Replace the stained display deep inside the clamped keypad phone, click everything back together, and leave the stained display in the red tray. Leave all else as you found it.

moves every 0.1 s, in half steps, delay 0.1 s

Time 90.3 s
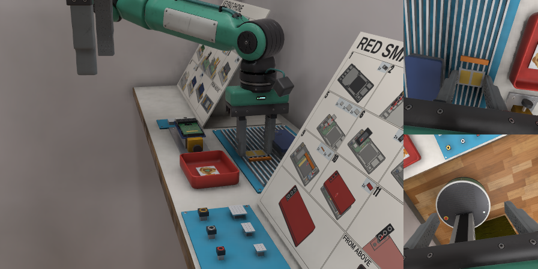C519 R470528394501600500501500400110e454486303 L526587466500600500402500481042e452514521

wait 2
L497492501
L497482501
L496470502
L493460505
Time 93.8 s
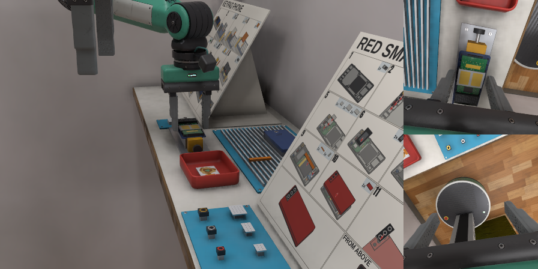C519 R470528394501600500501500400110e454486303 L495580486500600500402500480053e428512550

hold
L500488500
L501478498
L514472487
L530474473
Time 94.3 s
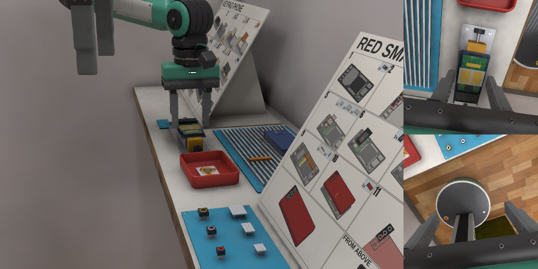C519 R470528394501600500501500400110e454486303 L495578486500600500402500480053e428512550

L552482454
L570490439
L581494429
L585498427
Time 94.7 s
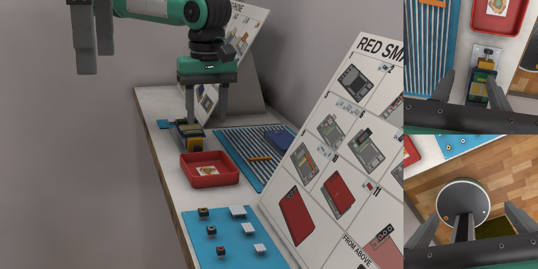C519 R470528394501600500501500400110e454486303 L505575477500600499402500480053e437513541

L583504430
L574512437
L556526452
L537538468
